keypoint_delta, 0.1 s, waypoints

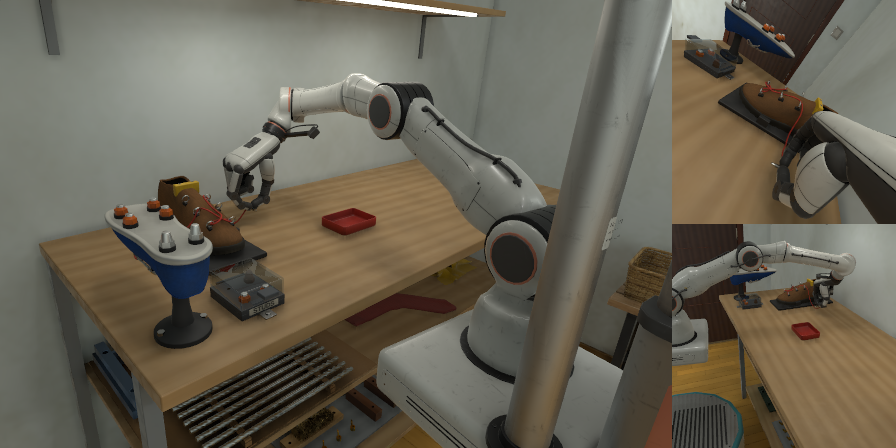R -200 408 1086, -3 100 -7, -75 -7 -65, 0, tips 24 55 156, 26 75 158, 9 63 92, -14 60 82, -31 58 74. Base. Camera 445, 2 37 93, 100 -4 0

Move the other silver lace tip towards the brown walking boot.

R497520487520498507527500501t500504498i501495497m500500501r500499500l500500500 B500500500
